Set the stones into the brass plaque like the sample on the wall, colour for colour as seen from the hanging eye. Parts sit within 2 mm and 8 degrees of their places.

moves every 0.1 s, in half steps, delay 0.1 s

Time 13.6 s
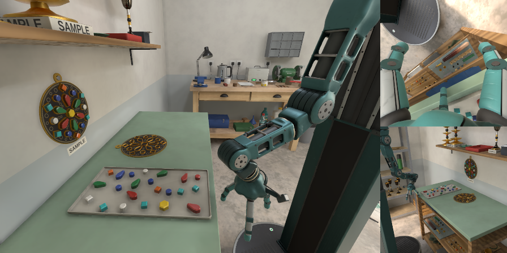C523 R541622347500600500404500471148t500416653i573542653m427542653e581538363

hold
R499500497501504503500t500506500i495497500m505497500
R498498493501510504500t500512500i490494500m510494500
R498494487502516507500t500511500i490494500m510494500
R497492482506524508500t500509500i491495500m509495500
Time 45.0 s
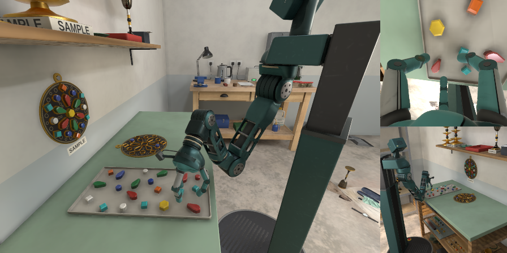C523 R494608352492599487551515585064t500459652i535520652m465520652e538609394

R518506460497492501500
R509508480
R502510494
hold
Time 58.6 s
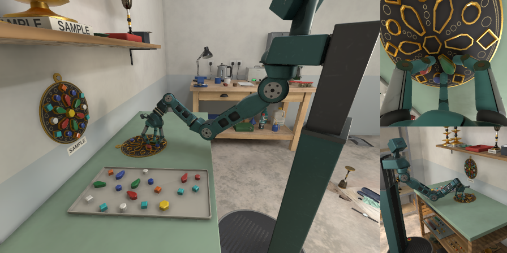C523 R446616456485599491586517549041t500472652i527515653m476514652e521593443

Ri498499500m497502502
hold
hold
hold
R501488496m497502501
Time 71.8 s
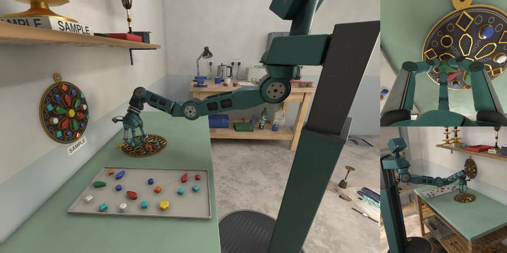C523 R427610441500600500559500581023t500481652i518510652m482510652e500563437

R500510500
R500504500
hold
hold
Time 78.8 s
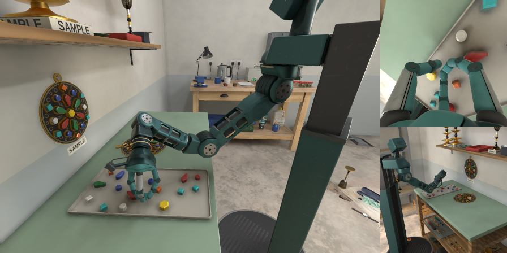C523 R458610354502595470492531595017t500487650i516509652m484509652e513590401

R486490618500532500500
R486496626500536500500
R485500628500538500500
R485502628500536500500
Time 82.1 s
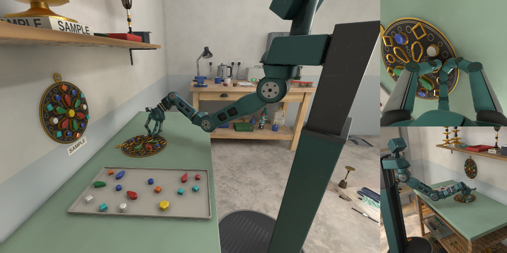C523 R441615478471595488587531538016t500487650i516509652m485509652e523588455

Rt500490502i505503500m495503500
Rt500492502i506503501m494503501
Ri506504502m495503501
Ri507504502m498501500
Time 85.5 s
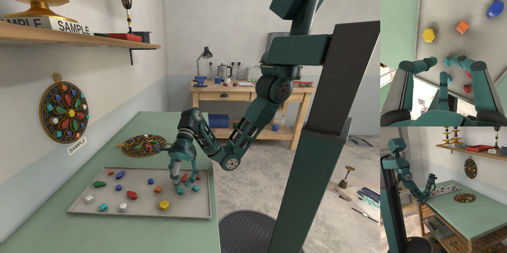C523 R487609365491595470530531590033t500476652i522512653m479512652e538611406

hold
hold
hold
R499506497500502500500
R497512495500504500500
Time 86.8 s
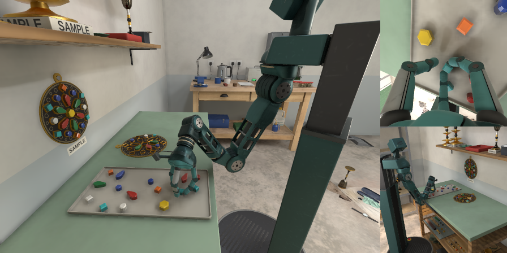C523 R487615363489595471532531589025t500480652i518510653m481511653e543614407

Rt500505497i492496496m508496496
Rt500501500i499499499m502499499
Rm502499500
R499498502i499499500
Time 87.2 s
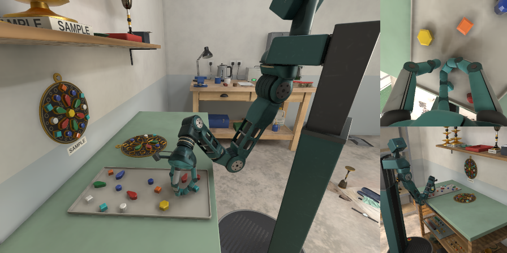C523 R487616363489595471532531589018t500485651i516509652m484509652e543614407

R499486502m503498500
R496474507500502500500
R487470521500508500500i497498499
R476472541501514498500m504498498
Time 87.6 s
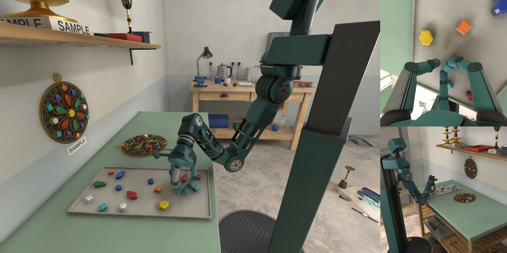C523 R486613364489595471533531589020t500483652i517510653m484509653e541613406

R459476566500522500500i496498499
R446484587500530500500
R437492601500536500500
R432496608500538500500i495497498m504498498
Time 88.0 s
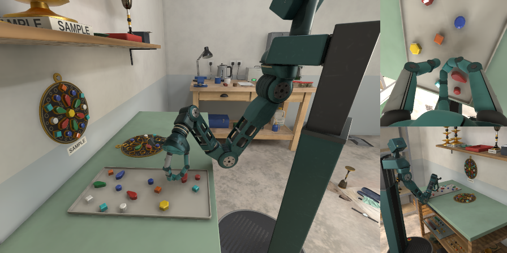C523 R478608377485595473546531583020t500483652i517510653m484509653e536610411

R429498611500540500500
R429500611502540501500
R431500612502540501500
R431500612502540501500i494497497
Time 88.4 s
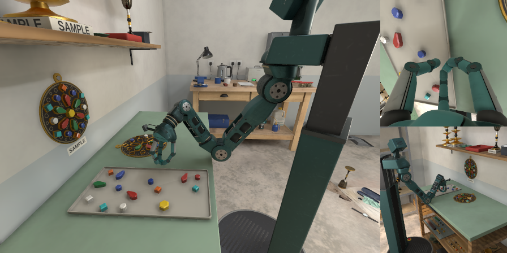C523 R463607401478595478568531566019t500483652i516509653m484509653e531607420

R429500611502540501500m505497498
R429500611501540503500
R429500611501540503500
R429500611502540501500i494497497
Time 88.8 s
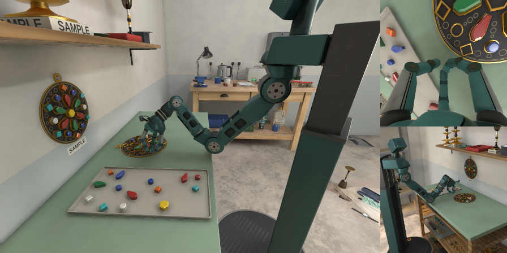C523 R448607425473595485584531544019t500483652i516509653m484509653e526602429

R430500609502540501500m506497497
R429500611501540503500
R428500609501540503500
R429500607502540501500
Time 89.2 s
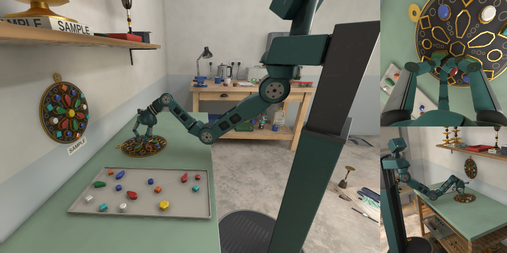C523 R433608450470595494594531517019t500483652i516509653m484509653e519594437

R436500597502536501500i494496497m506496497
R444502585501530503500
R459504560501522503500m507496497
R475506538502514501500
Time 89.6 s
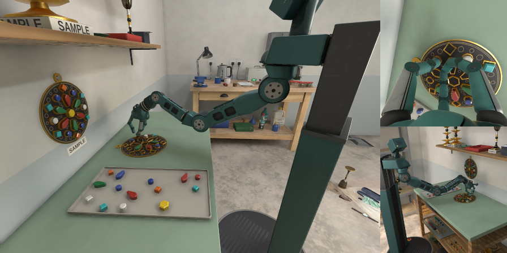C523 R419608471470595501595530492019t500483652i516509653m484509653e511580444

R487510515502508501500i493496497
R495514503
R499510497501500503500
R501506498
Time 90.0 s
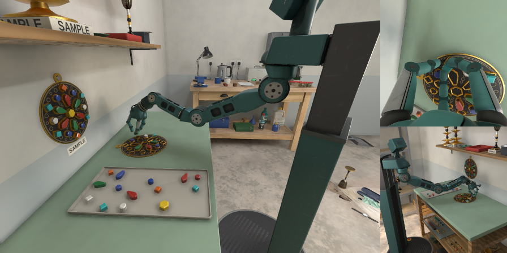C523 R416610476470595504594531486019t500483652i516509653m484509653e509576446

Rm508496496
hold
hold
Ri492496496
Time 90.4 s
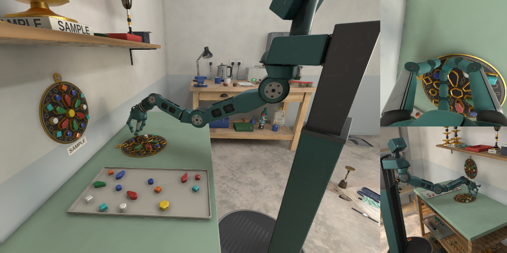C523 R416611476469595504594531486019t500483652i516509653m484509652e509577445

R498504499500498500500
R498512499500496500500
R500516500500496500500m508495496
R502518501
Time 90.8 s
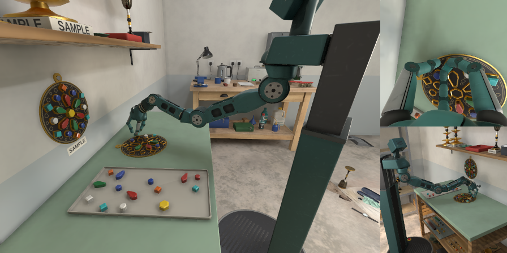C523 R416612476469595504594531487019t500483652i515509652m484509652e509577445

R500516500
R500510500i492495496
R500506500t500494500i497498497m503498497
Rt500492500i500500497m501500497
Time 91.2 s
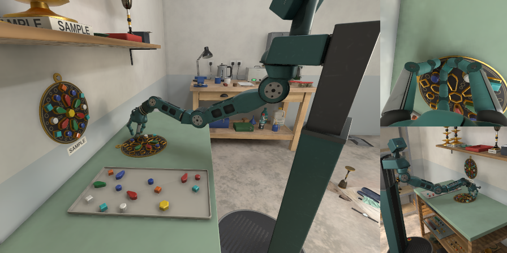C523 R416615476469595504594531488019t500483652i515509652m484509652e510577445

Ri501500497m500500497
Rt500497500i501501498m499501498
Ri502501500m498501500
Ri502501501m498501501
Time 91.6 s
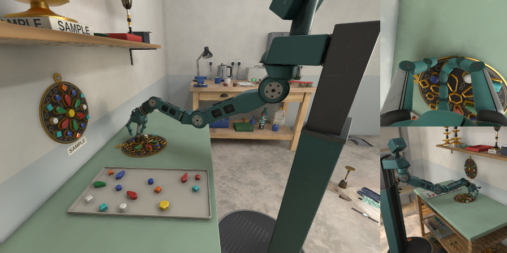C523 R416616476469595504594531488026t500476652i517510650m483510650e510578445

Ri503502502m497501502
Rm497502502
Ri502501502
hold
hold
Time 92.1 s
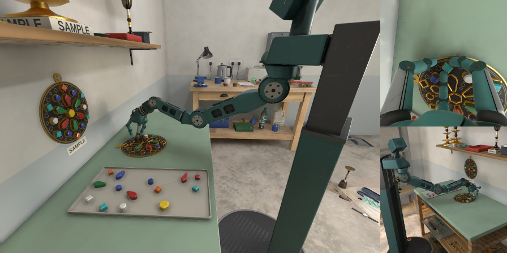C523 R416616476469595504594531488031t500475652i521512652m480512652e510578445

R501486498
R500474494500498500500
R497468478501496498500
R497470457501492498500
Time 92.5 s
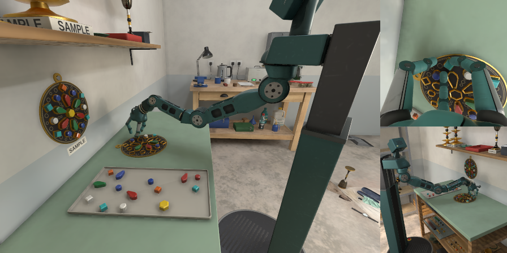C523 R416612475469595504594531489032t500475652i521512653m479512652e509577445

R496478429501486496500
R495488406500482494500
R493494388500480494500
R494498378500478494500
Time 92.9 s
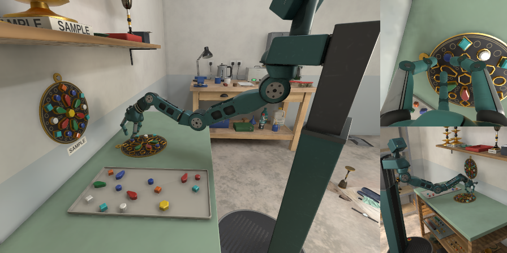C523 R415608459472596501596528500032t500475652i521512653m479512652e508578439

R494500374500476494500
R493500375500476494500
R493500375500478494500
R493498375500478494500
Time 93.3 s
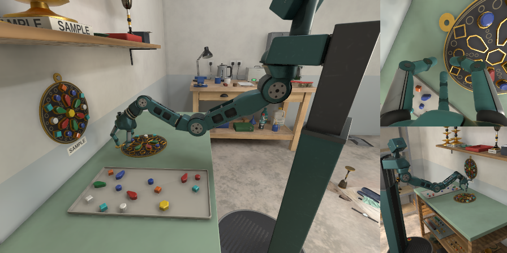C523 R413608432476597497596524516032t500475652i521512653m479512652e505580428

R492498377500478494500
R492500379500478494500
R494500392502480494500
R495500408501482496500
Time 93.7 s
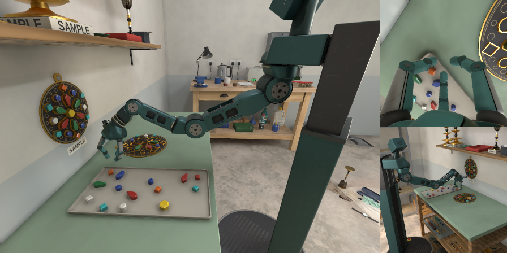C523 R412608405482598494593519532032t500475652i521512653m479512652e502576416

R497502434499486497500
R497506457499492497500
R498508480
R500510494
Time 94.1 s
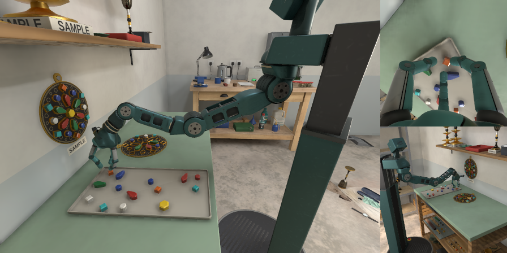C523 R411609392485599493590517540032t500475652i521512653m479512652e500571409

hold
hold
hold
R496516501500494500500
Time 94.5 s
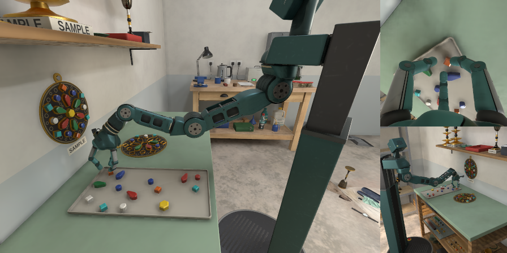C523 R411610392484599493590517539032t500475652i521512653m479512652e500571408

R494530500499488502500
R496528501
R497520501t500503500i497498500m502499500
R500512500t500505500i495497500m504498500
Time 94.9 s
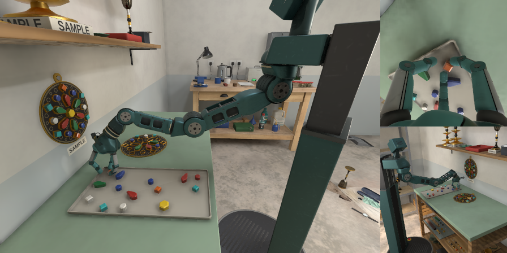C523 R410615392484598492588518544032t500476652i521512653m479512652e500571409

R500506500
Rt500505500i496498500m504498500
Rt500502499i497498498m502499499
Rt500504498i493496496m506497497
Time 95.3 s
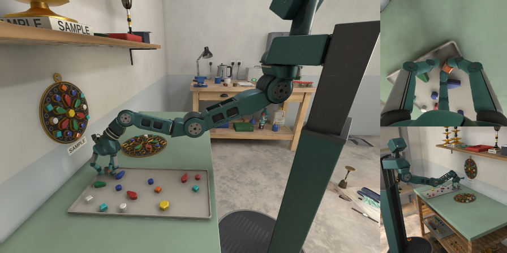C523 R410616392484598492588518544022t500481652i516509653m483510652e500571409

Rt500503498
Rt500504499i493496497m507496497
R500498500
R502488501t500501500
R503474503
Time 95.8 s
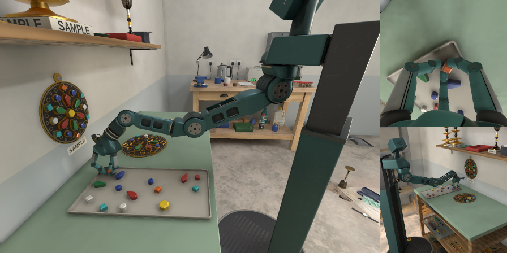C523 R410616392484598492588518544017t500486650i515509652m483510652e500571409

R510468514500498500500
R520468530500494500500
R535476552500490500500
R549484573500488500500
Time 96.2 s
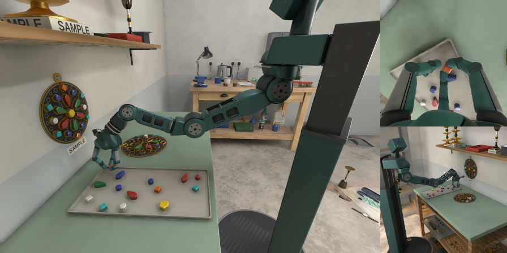C523 R412610395484598492587518546017t500486650i515509652m483510652e501573411

R563494588501486498500
R569498597501484498500
R570500601499484497500
R572500602499484497500
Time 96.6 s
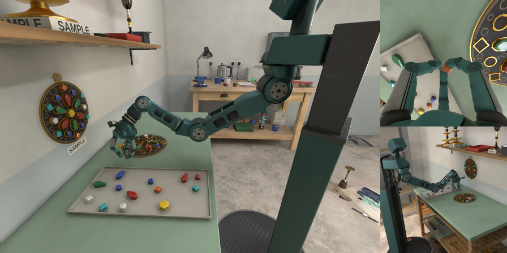C523 R425608413485598491582518554017t500486650i515509652m483510652e507584422

R572500602501482498500
R570502601501482498500
R570502601501484498500
R568502600501484498500
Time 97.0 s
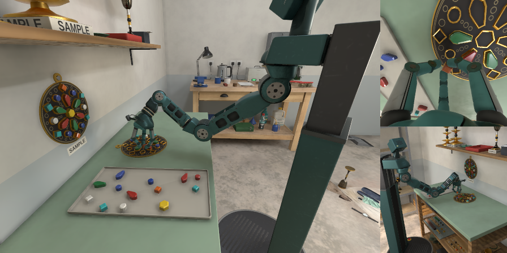C523 R440608434486598489575518564017t500486650i515509652m483510652e514590435

R561502588498484499500
R551502574498488499500
R537506552501492498500
R523508533501494498500
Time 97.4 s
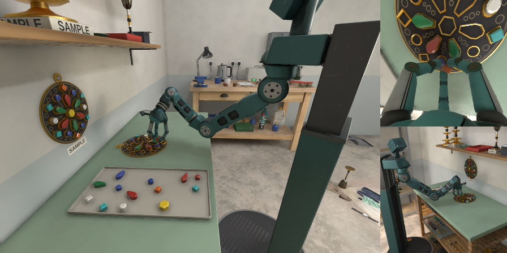C523 R453608453487598487567519572017t500486650i515509652m483510652e521591446

R510512516
R504514506
R500510500
R500504500
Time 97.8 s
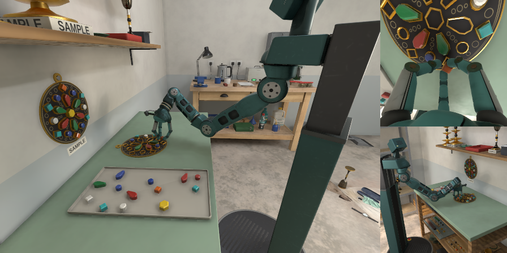C523 R457611458488598487565518574017t500486650i515509652m483510652e523592449

hold
hold
R501508498500498500500
R503516497
R503520497
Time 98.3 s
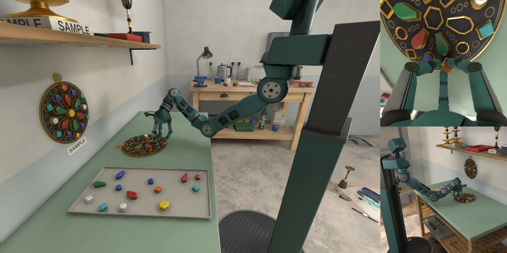C523 R457612458488598487565518574017t500486650i515509652m483510652e523592449

R500516500
R498512499
R500508500
Rt500498500i497498498m503498498
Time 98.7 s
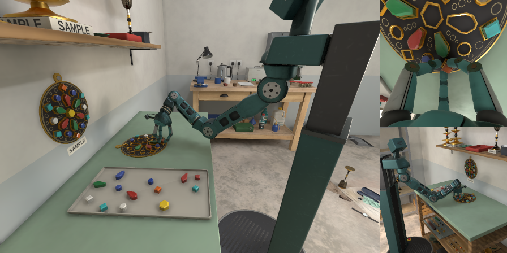C523 R457616457488598487565518574017t500486650i515509652m483510652e524594448

R500504500t500493501i502501500m499501500
Rt500490502i506503501m495503501
Ri507504501
Ri508505502m496502501
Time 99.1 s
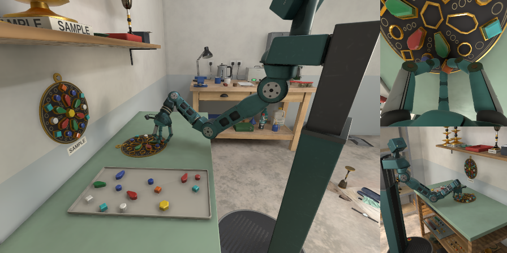C523 R457616457488598487565518574023t500480651i515509651m482511652e524594448

Ri508505502m498501500
Ri503502501
R500500500i499500500
hold
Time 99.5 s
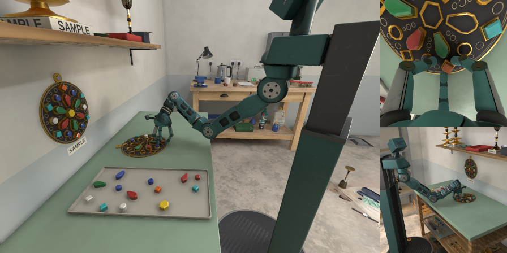C523 R457616457488598487565518574034t500476652i522513653m478513652e524594448

hold
R501488498
R502474494500498500500t500497500i502501500m498501500
R508468482
R516470463497496501500
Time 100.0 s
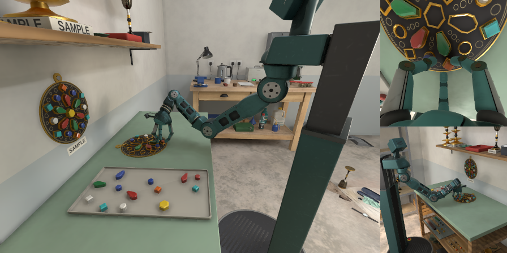C523 R457613456488598487564518575035t500474652i522513653m478513652e524593448

R527478437497494501500
R537486415497492501500
R545492397495490503500
R549496390495490503500
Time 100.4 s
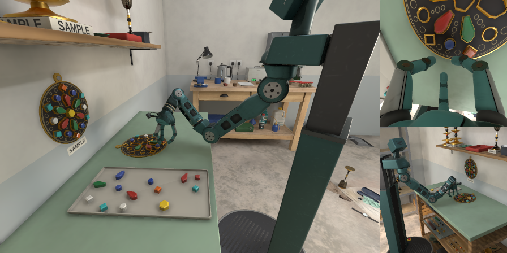C523 R463608441487598485560520577038t500473653i523514653m476514652e525597443

R550498388493488502500
R549498385493488502500
R549500385493490502500
R548500387495490503500
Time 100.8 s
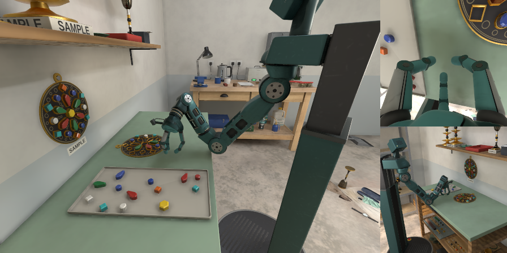C523 R474608417486597480553524581038t500473653i523514653m476514652e531606431

R548498387495488503500
R547498391493488502500
R543500403493490502500
R535500419495492503500
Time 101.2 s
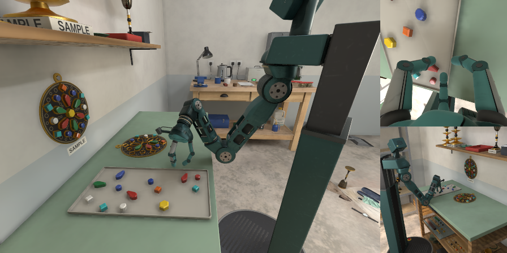C523 R485608393486596475546528584038t500473653i523514653m476514652e537611420

R526502441497494501500
R517506461497496501500
R509510480
R502510494
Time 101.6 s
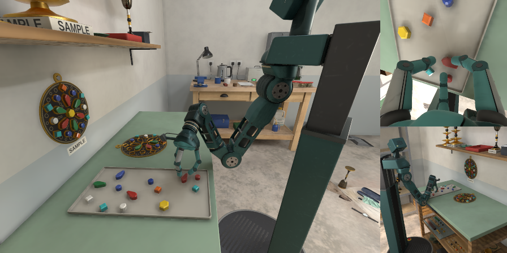C523 R490609381486595473542530585038t500473653i523514653m476514652e542613414

hold
hold
hold
R499508497500502500500
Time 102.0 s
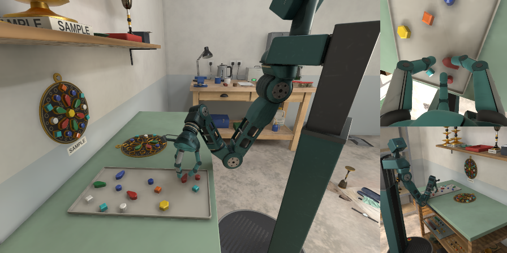C523 R490609381486595473542531585038t500473653i523514653m476514652e543614413

R497514495
R497520495499502497500
R497522497
R496520499500502500500
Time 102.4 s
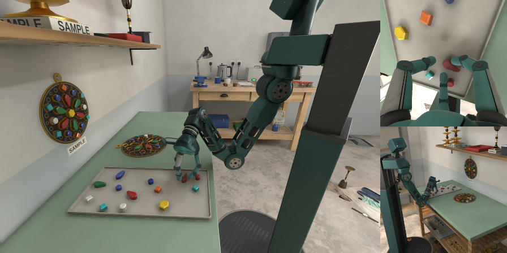C523 R489613380487595472544531584038t500473653i523514653m476514652e545615413

R500516500t500503500i497498500m502499500
R500510500t500505500i495497500m504498500
Rt500505500
R500502500t500505500i495497500m504498500
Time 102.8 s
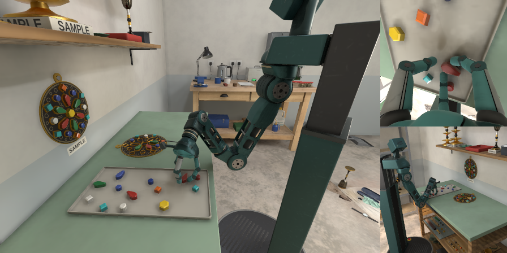C523 R489616380486595473544531584032t500476653i520512653m479512652e548616413

Rt500504500m504498500
Rt500502499i497498498m503498499
Rt500503498i494496496m506497497
R500498500t500503498i493496496
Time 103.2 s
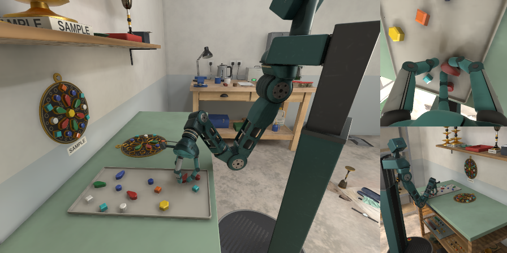C523 R489616380486595473544531584025t500480652i518510653m481511653e548616413

R499486502
R496472505500502500500
R484468518500508500500
R468470532500514500500
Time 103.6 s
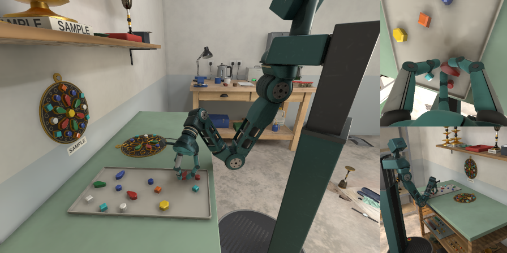C523 R488612381486595473545531584023t500483650i517510652m481511652e546615413

R446476554500522500500
R430484572500530500500
R417492584500536500500
R411498591500540500500
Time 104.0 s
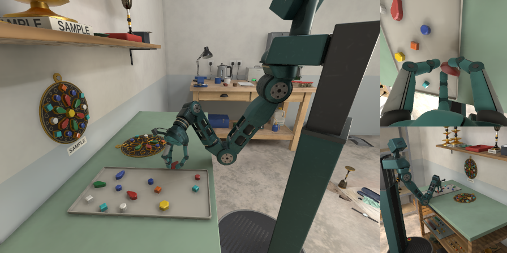C523 R476608394481595476560531574023t500483650i517510652m481511652e538611417

R408500594499540502500
R410500594501540503500
R410500594502540501500
R408500592502542501500
